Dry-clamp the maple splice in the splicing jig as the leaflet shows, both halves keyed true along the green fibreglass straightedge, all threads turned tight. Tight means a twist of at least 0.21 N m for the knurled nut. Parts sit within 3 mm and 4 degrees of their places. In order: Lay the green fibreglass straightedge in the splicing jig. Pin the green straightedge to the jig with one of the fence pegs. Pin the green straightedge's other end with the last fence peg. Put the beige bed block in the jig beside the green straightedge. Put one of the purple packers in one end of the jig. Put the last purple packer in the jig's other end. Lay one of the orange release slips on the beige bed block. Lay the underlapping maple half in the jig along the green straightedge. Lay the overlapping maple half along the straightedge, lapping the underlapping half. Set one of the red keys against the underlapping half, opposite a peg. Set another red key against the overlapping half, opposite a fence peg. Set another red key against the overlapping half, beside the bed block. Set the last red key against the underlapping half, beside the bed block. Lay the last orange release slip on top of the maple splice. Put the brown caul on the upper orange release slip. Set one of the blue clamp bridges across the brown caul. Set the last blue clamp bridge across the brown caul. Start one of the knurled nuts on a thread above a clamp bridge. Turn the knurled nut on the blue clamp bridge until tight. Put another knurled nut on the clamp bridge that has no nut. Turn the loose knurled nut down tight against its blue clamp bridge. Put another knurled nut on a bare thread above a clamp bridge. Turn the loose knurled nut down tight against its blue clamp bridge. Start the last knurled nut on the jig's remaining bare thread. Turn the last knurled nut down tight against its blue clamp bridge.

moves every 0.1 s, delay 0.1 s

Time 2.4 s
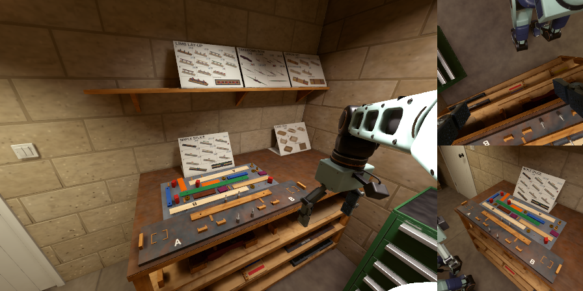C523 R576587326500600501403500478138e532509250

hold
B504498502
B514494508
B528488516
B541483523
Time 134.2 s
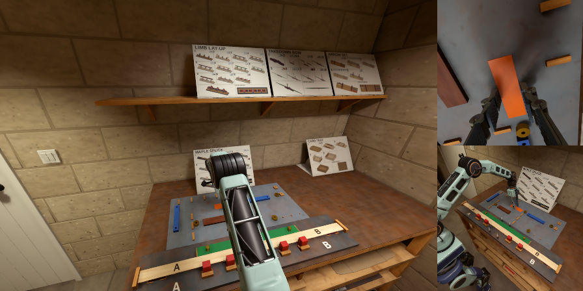C523 R509664420523597506478499598036e506556338

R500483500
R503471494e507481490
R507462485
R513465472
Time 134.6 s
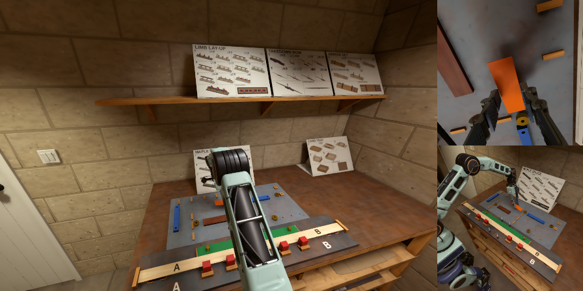C523 R510655418523597506478499598038e507551336

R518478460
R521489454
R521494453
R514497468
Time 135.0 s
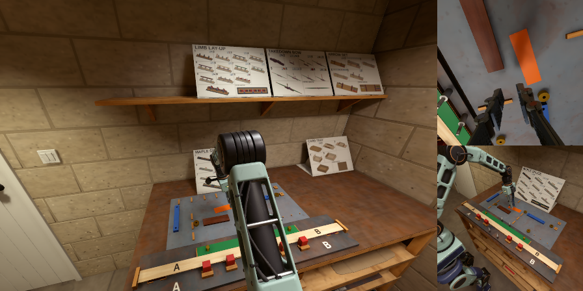C523 R518646400523597507478498597026e511534323

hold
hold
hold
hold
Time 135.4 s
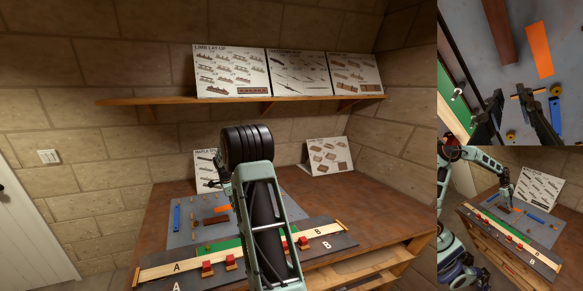C523 R520645395523597506478499598026e513529317

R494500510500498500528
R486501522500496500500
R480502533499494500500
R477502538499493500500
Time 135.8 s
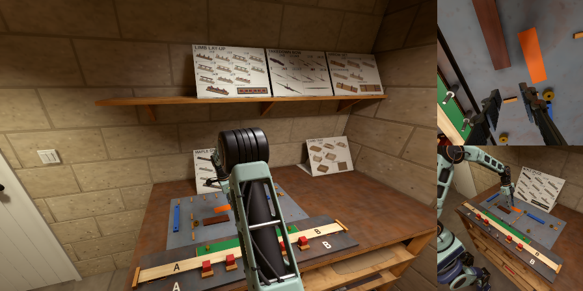C523 R516645401523597507474500597042e512532320

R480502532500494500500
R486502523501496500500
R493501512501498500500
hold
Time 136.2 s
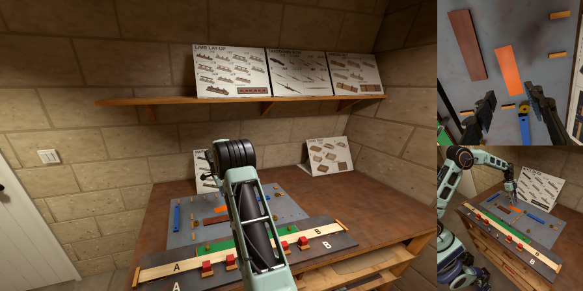C523 R509646414523597507467501594054e508542329

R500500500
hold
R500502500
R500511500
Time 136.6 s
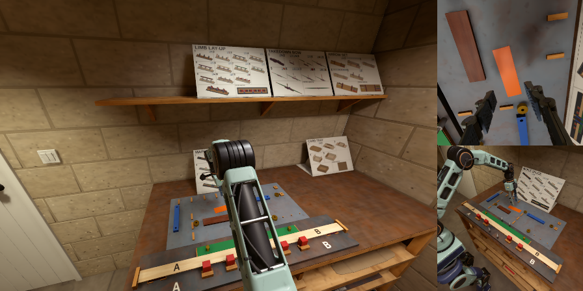C523 R508646414523597508467500594054e508542330

R500522500501500500500
R500530501
R501533500501499500500
R501528500
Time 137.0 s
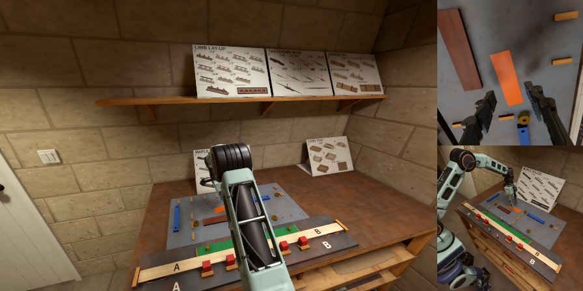C523 R508656414523597509466499594054e507545332

R500519500
R500509500
hold
R500500500
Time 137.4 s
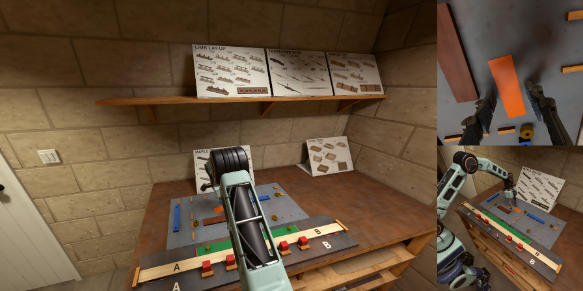C523 R509664414523597509466499594054e506549334

hold
hold
hold
R500500500500500500472
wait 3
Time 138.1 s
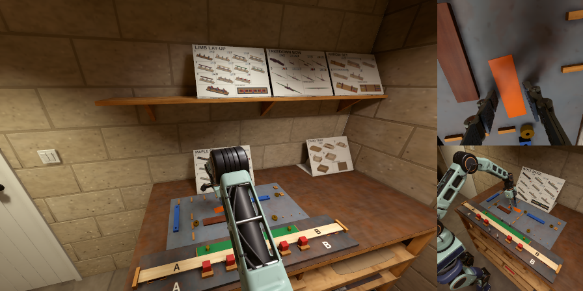C523 R509663414523597509466499594043e506549334

hold
hold
R500494500
R500484500
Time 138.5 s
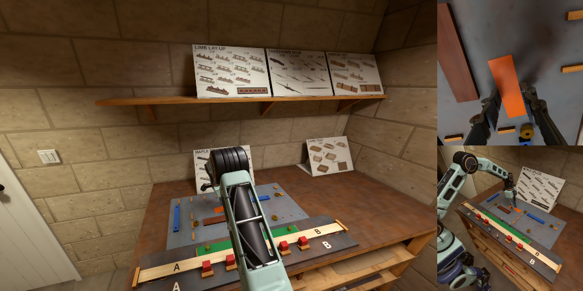C523 R509663414522597509466499594036e506549334

R502472495
R506463487500501500500
R512466476500502500500
R518477465499502500500e514468473
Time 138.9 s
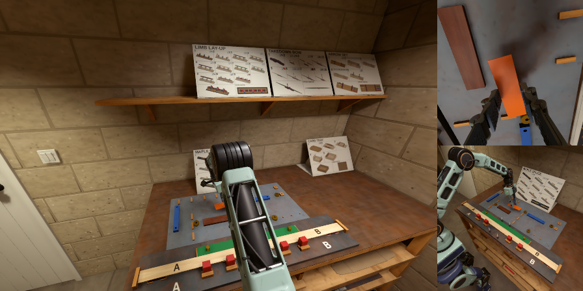C523 R510652411522597510466498594036e508542329

R521488458499502500500
R523493454499503500500
R523495453498503500500
R523496454498503500500
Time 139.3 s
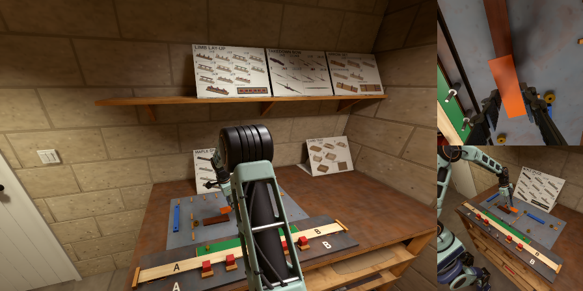C523 R518645394522597509469498595036e513528316

R523496455499503500500
R523496454499503499500
R522496455499503499500
R522497456499503500500
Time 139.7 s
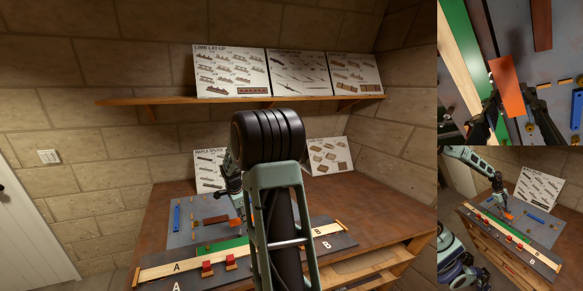C523 R528644374523597508473498596036e517518302

R521503459498502500500
R518515465498502500500
R511523477
R505524489
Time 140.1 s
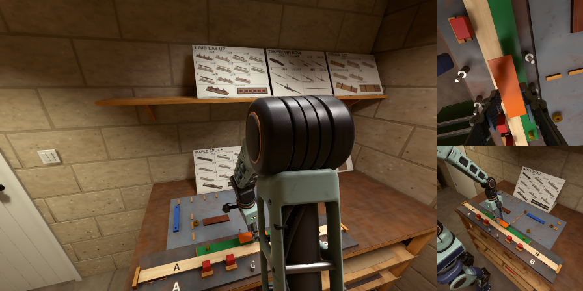C523 R537646357523597506476499597036e521514292

R501517497
R500507500
hold
hold
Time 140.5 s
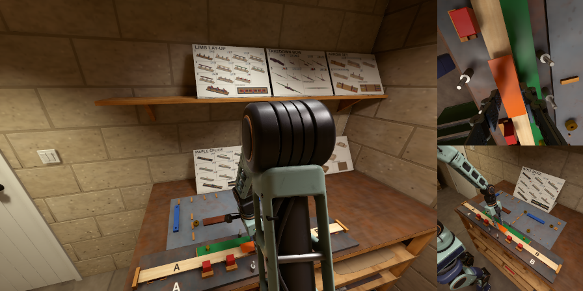C523 R539653353523597505477500597036e520516296

hold
R499505501501500499500
R498510501
R498511500
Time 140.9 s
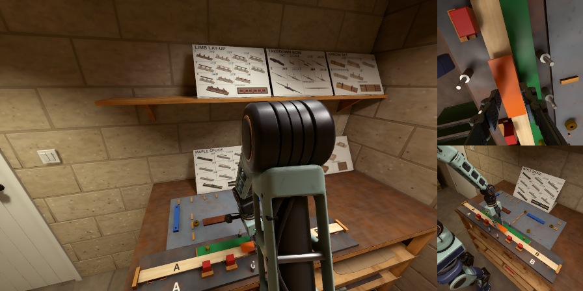C523 R538654354523597506477500597036e519516297

R499508500
R500504500
hold
hold
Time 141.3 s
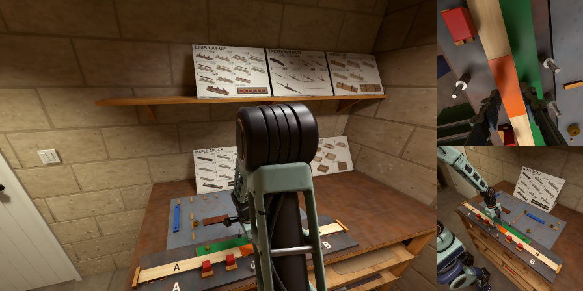C523 R538657354524597506477500597036e518517299

hold
hold
R500500501
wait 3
R500501500501500500512
hold
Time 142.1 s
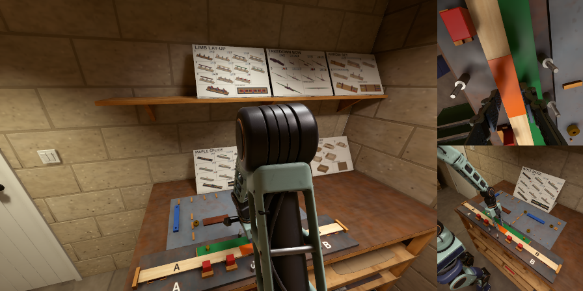C523 R538657354524597506477499597036e518517300

hold
hold
R500493500
R500481501
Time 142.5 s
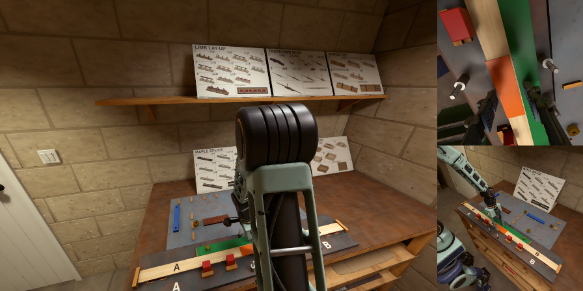C523 R538658354524597507477499597048e518517299

R493471507499500501500
R483467516499500503500
R472474526498500505500
R465489533498500506500
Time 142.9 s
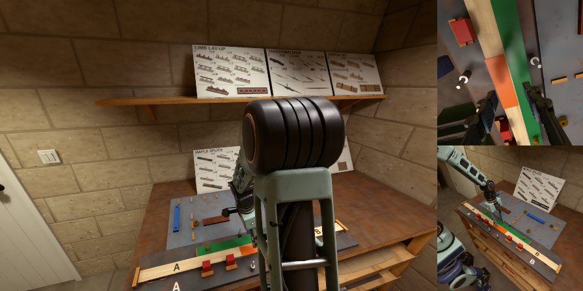C523 R534646357522597507477499597048e520514293

R461499538498500506500
R459503539498500507500e495515532
R460503538498500507500e496517532
R460503539499500507500
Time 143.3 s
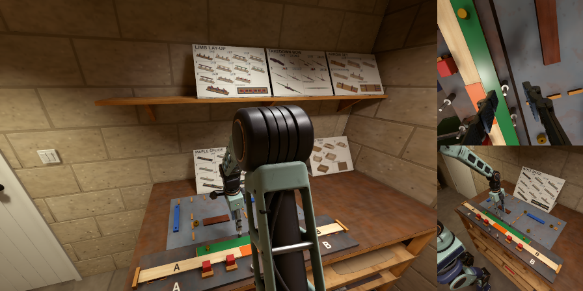C523 R518644373513599503477500597048e517519303

R462503536499500507500
R466503532499501506500
R474506525500500505500
R483512516500500504500
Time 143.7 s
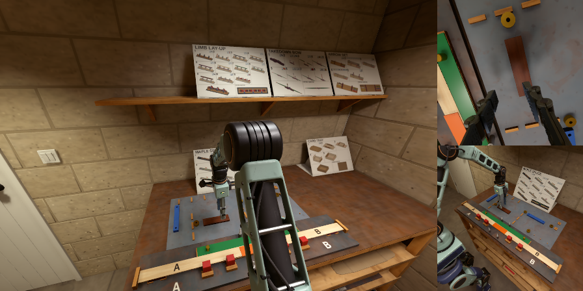C523 R502645389504600500478501597048e514528316

R492512508
R498506503
hold
hold
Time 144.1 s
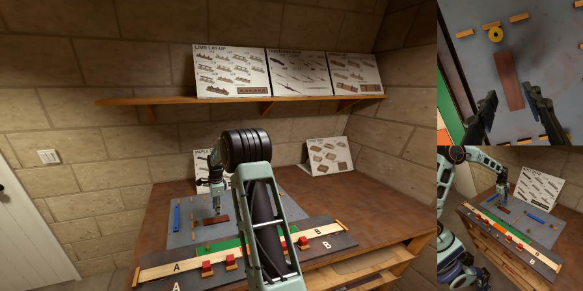C523 R497649393500600500478500597048e513532321

hold
R500510500501500500506
R500520499
R501527499
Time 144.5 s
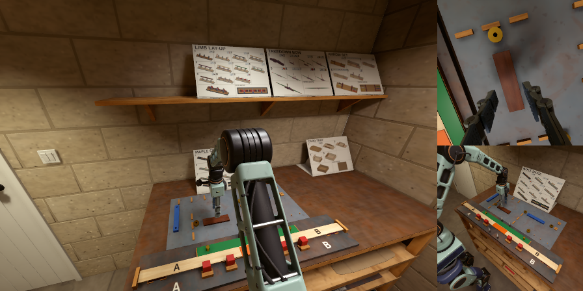C523 R497650393500600501478499597049e513532321

R501528500501500500500
R501523500
R500516500
R500509500
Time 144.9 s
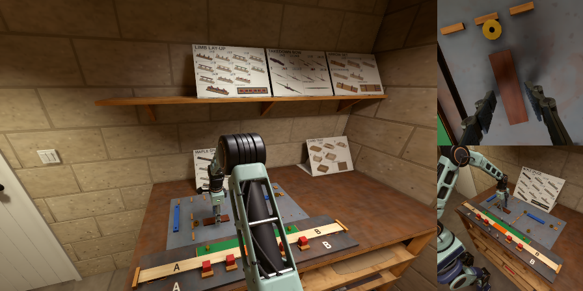C523 R497661393500600501478499597054e512536325

hold
hold
R500499500500500500472
hold
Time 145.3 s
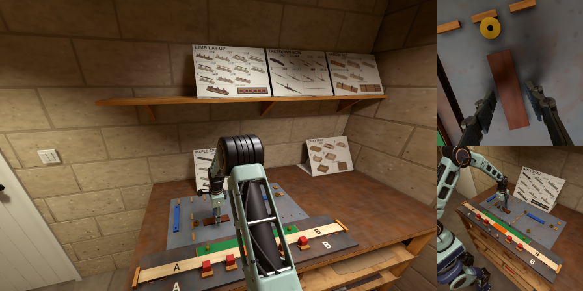C523 R497664393500600502478499597054e511537326

hold
hold
hold
hold
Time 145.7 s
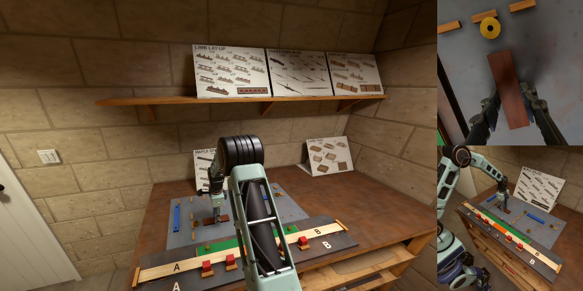C523 R497664393500600501478499597037e511537326

R500498500
R500488500
R501476499
R504463496
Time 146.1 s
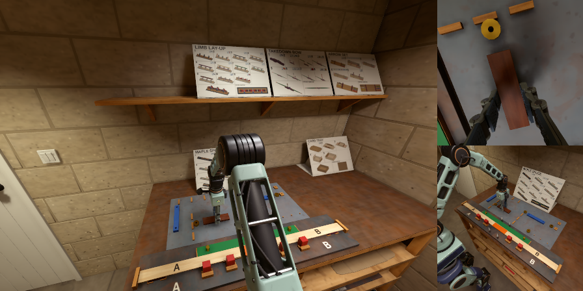C523 R497660393500600502478498597037e512536325

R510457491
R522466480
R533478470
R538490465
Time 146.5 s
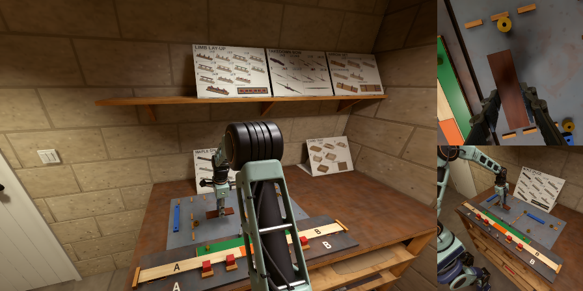C523 R504645387500600502477498597037e515527315

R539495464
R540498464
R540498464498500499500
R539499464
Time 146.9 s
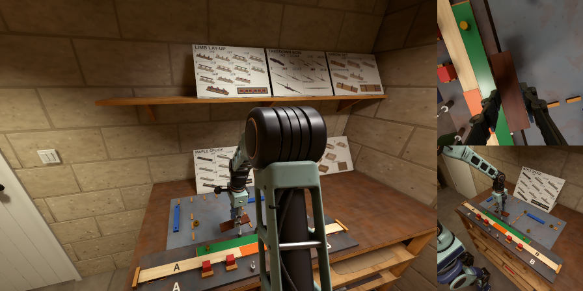C523 R521642371500600502477498597037e522518302

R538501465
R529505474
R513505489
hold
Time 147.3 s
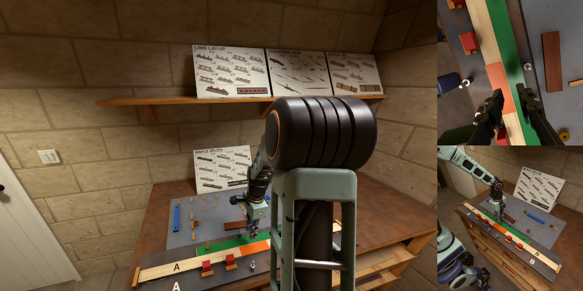C523 R535643358500600501478499597026e527514293

hold
hold
R496500511500501499528
R491500524500503499500
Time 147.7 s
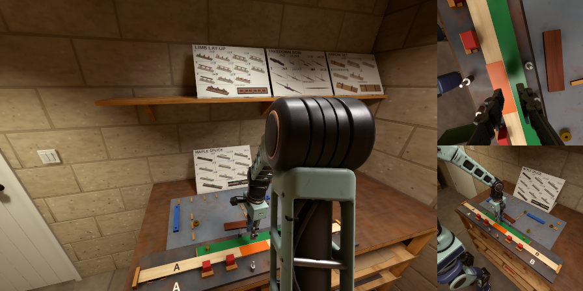C523 R535644359501600501478499597026e527514294

R486501536500504498500
R483501543501505497500
R483500542501505498500
R486501536501504498500
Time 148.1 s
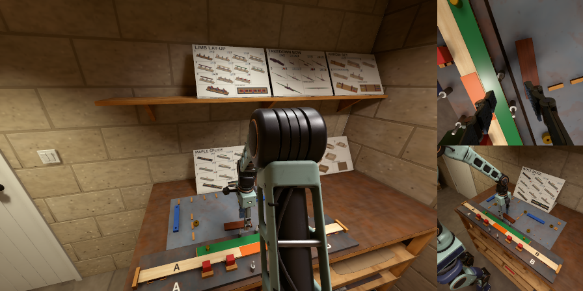C523 R529644375504600501484500599054e524519303

R491507526501503499500
R495513514501502499500
R498510506
hold
